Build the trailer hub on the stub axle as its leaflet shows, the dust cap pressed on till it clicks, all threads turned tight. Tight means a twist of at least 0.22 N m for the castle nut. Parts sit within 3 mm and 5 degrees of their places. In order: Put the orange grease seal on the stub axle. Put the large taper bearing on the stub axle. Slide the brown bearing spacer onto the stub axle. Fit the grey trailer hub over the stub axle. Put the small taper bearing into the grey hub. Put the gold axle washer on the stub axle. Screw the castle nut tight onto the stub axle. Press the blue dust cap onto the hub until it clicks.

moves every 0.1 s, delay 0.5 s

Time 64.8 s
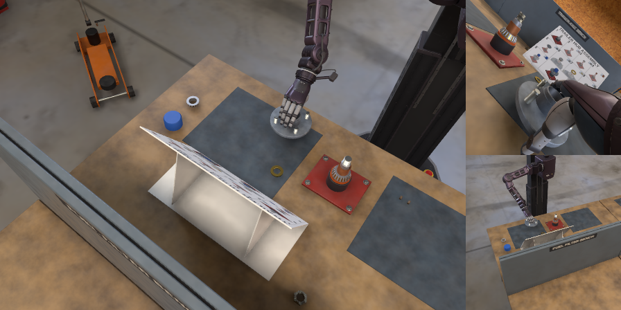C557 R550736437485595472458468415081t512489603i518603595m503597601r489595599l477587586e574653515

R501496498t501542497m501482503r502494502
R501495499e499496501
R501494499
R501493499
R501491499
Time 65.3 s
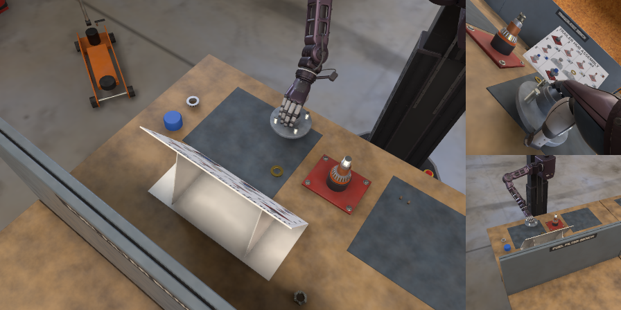C557 R550736438485595472458468415081t513497604i519598597m502596601r489592600l477592583e574653515

R501490499t499544496i497483505m503482502r502501500
R501489500
R502488500t498545496r502494502
R503487501
R503483501
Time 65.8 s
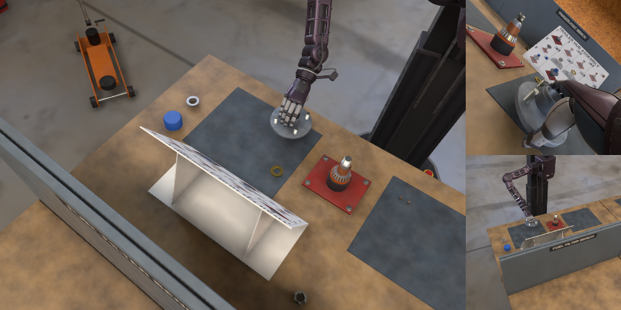C557 R550735437486595472457469415081t514495604i519597597m502595602r489591600l477592583e574652515

R502484501498500501500
Ri496485505m503483502r502496501
R503493501
hold
hold
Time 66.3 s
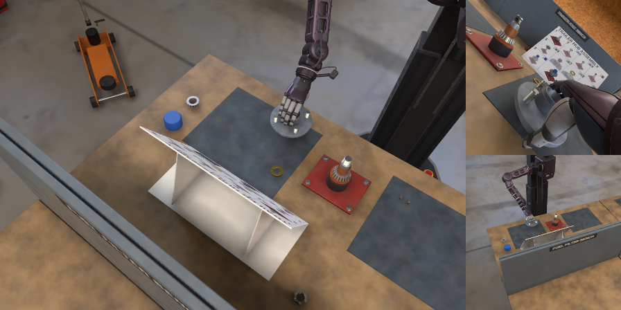C557 R550733437486595473457469415081t514494604i519596598m502595602r489591601l477592583e575652516

Rt497545497i496484505m504482502r502494502
hold
hold
Ri495485505r502496501
hold
R503493501
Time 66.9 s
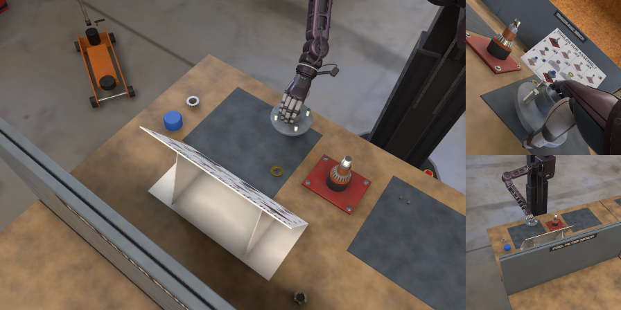C557 R550730437486595472457469415081t514494604i519597598m502595602r489592600l477592583e575651518

hold
Rt499545497r502494502
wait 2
R502490501t500545497i494485504r502496501
R502486501
R503479501
R503475500
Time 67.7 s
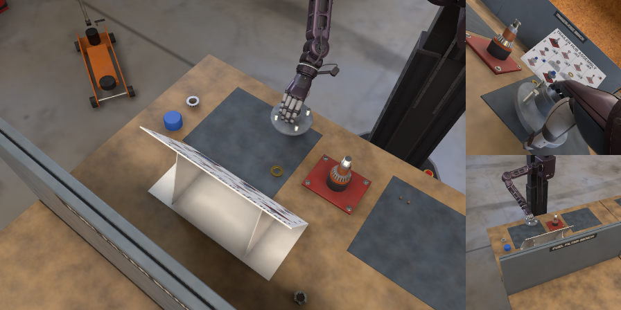C557 R550730437486595472457469415081t512494604i519597598m503595603r489592601l477592583e575651518

R503468499i495486504m504482502r503495502
R503463498
R505458496
R506455493i494486504r502498501
R508455490
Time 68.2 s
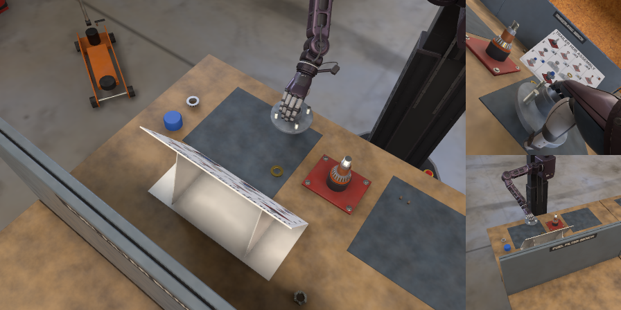C557 R550728437486595472457469415081t512494603i518597598m503595603r489592601l477592583e576650519

R509457486
R512460482498500502500
R514462478
R517467475498501501500
R518472472
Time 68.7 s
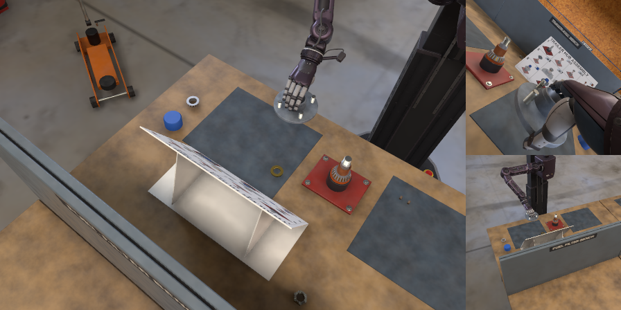C557 R551713436486595472457469415081t512494604i518597598m503595603r489592601l477592583e578641523

R520477469498501501500
R520482468
R522486467498501502500
R522490467
R523491467499501501500
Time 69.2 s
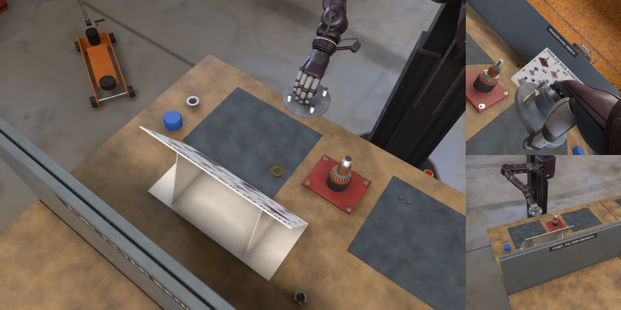C557 R556698427486595472457469416081t512494604i518597598m503595603r489593601l477592583e578634520

R522493467499501501500
R522494468i494487504m505481502r502496501
R523495468498501501500
R522496469
R521497471
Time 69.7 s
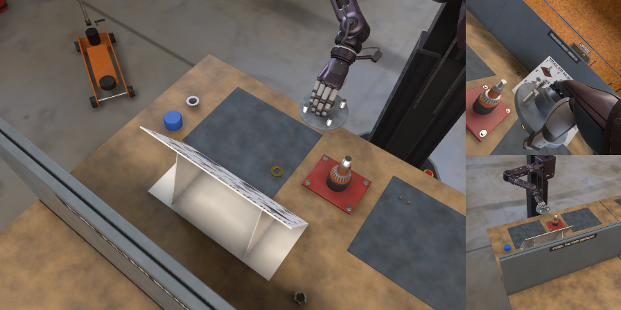C557 R565693412485595472455468416081t512494604i518597598m503595603r489593601l477592583e572645509

R519499475
R516499480
R511500487
R508501493
hold
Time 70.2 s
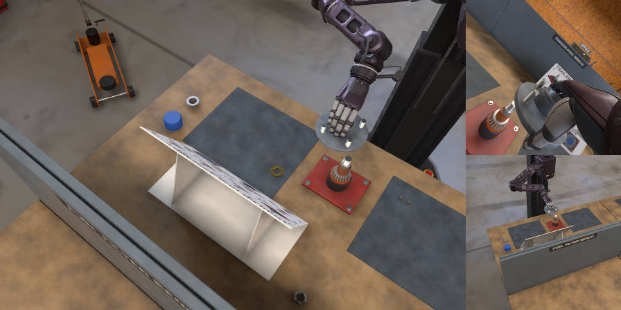C557 R574693396485595472453469417081t512494604i518597598m503595603r489593601l477592583e569664491

R504497501
hold
hold
hold
hold
